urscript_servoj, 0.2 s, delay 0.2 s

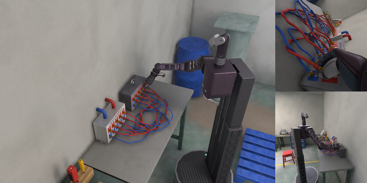R joints 4 51 4 71 87 -59 -92, 450 -450 104, 31 -19 -93, 56 83 2, 12, tips 10 26 105, 19 49 105, 5 52 105, -9 36 47, -18 35 43. Torso joints 815. Base. Camera 683 1366 1508, -6 -78 -62, -99 10 -3
servoj([0.0637, 0.8946, 0.0680, 1.2371, 1.5225, -1.0227, -1.6141])
rq_move(217)
set_thumb([0.010, 0.026, 0.105])
set_index([0.019, 0.049, 0.105])
set_middle([0.005, 0.052, 0.105])
set_ring([-0.009, 0.036, 0.047])
set_little([-0.018, 0.035, 0.043])
set_torso([0.815])
set_base([0.000, 0.000, 0.0000])

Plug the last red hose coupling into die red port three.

servoj([0.0874, 0.8906, 0.0570, 1.2177, 1.5187, -1.0274, -1.6180])
rq_move(255)
set_thumb([0.018, 0.050, 0.096])
set_index([0.019, 0.040, 0.102])
set_middle([0.005, 0.038, 0.098])
set_ring([-0.009, 0.036, 0.046])
set_base([0.000, 0.000, -0.0001])
